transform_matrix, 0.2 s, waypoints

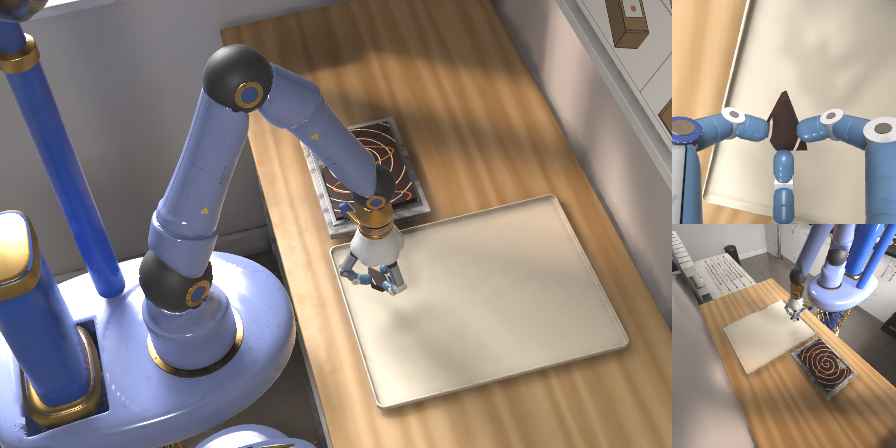R 395 54 903, 0 -1 -100, 98 -18 0, 26, tips 0 -22 132, 18 10 132, -18 10 132. Base. Camera 118 -1040 2428, 12 63 -77, 96 -28 -8
matrix: 0.178 0.984 -0.001 0.395 0.984 -0.178 -0.007 0.054 -0.007 0.001 -1.000 0.903; gripper: 0.026; thumb: 0.000 -0.022 0.132; index: 0.018 0.010 0.132; middle: -0.018 0.010 0.132
base: 0.000 0.000 0.000

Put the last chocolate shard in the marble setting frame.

matrix: -0.251 0.968 0.001 0.390 0.968 0.251 -0.002 0.118 -0.002 0.001 -1.000 0.906; gripper: 0.011; thumb: 0.000 -0.016 0.129; index: 0.010 0.005 0.127; middle: -0.010 0.005 0.127
